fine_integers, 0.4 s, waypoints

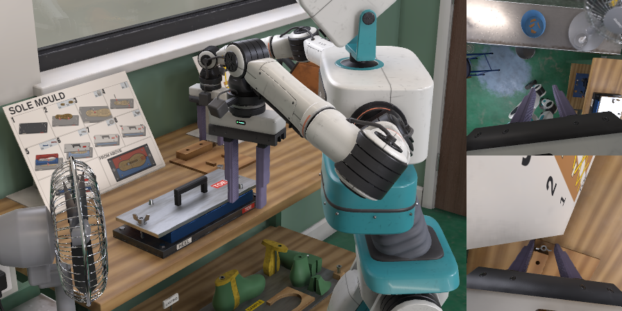R 429 -637 33, 0 0 -100, -89 46 0, 53. L 300 320 288, 0 0 -100, 91 -42 0, 45. Base. Camera 273 1585 887, 4 -92 -38, -100 -4 -1
42891,-63750,3259,-16335,26806,-32,5302,30048,32047,28808,26488,16832,59,4461,0,0,0

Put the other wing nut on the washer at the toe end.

42885,-63751,3259,-16271,26854,-52,2968,30041,31979,28775,26437,17014,2,4461,23,-6,-3
